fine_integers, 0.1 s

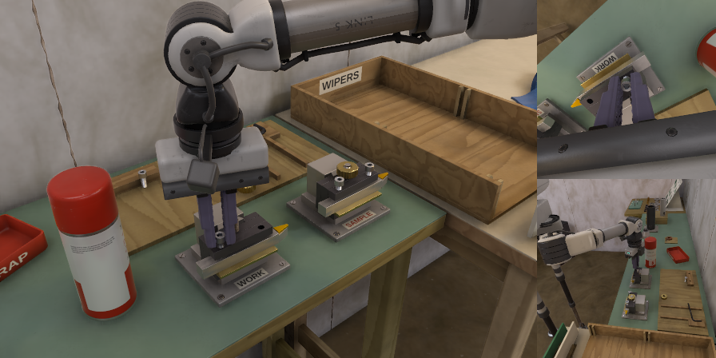R 655 -58 886, 0 0 -100, 55 84 0, 11. Base. Camera 291 246 1267, 57 -61 -55, -74 -67 -2
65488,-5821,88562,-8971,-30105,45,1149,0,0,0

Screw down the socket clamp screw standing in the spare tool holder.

65560,-5898,88562,-16610,-26742,-44,34,-17,-10,-1
